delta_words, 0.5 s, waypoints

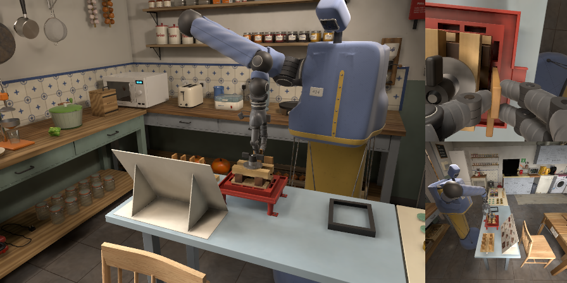R 179 473 1249, 1 100 0, 40 0 92, 3, tips 0 -14 176, 15 12 178, -15 11 178. Base. Camera 1520, -1 33 94, 100 3 0

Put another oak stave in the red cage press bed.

R down 25 near 1 tipaway 0 close 3t500529485i500478490m500478489 B500500500
